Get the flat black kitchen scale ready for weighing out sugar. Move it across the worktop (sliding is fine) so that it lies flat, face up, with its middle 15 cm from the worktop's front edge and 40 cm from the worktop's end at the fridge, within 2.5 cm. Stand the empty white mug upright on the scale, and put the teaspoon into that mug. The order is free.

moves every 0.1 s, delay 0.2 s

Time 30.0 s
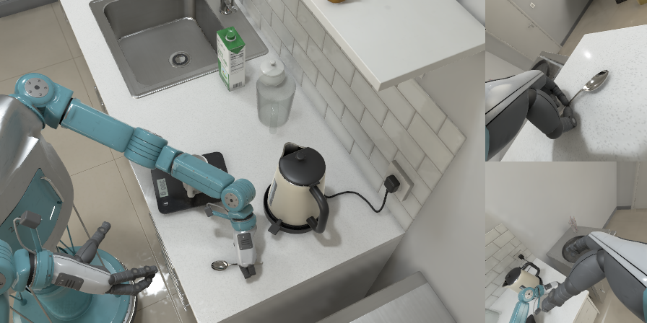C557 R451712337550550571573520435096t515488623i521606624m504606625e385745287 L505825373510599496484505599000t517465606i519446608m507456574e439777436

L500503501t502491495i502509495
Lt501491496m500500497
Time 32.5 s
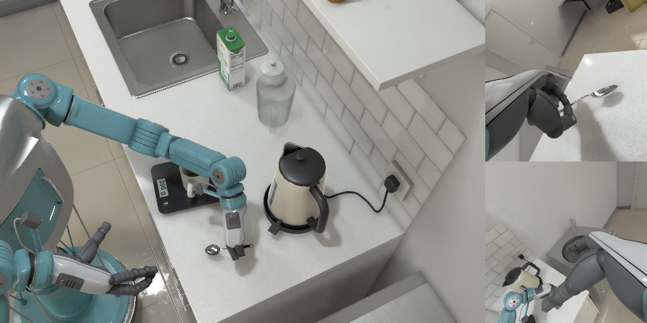C557 R451712337550550571573521435096t515488623i521606624m504606625e385745287 L498806381521597488500512599000t519463606i519448608m507457569e438784453

L486475524494515489500
L486475525494515488500
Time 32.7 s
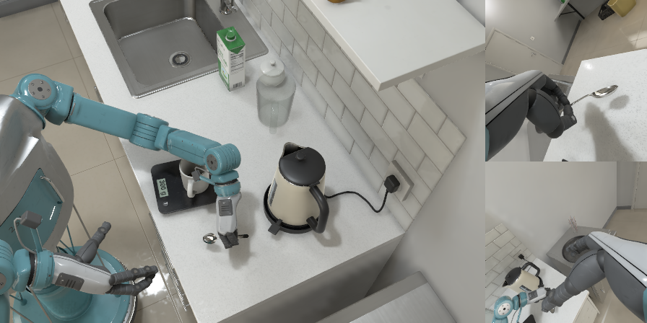C557 R451712337550550571573521435096t515488623i521606624m504606625e385745287 L496802384526595484509514599000t519463606i519448608m507457569e437785457

L486475525495515488500
L487475524495515489500
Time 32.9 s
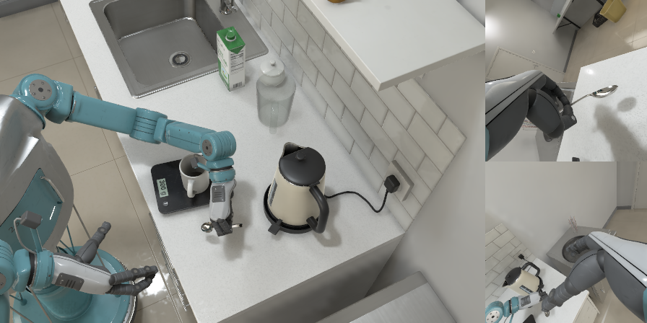C557 R451712337550550571573521435096t515488623i521606624m504606625e385745287 L492795391534591475524518595000t519463606i519448608m507457569e435786466

L487475524494515489500i501505497m500500501
L487475525494515489500
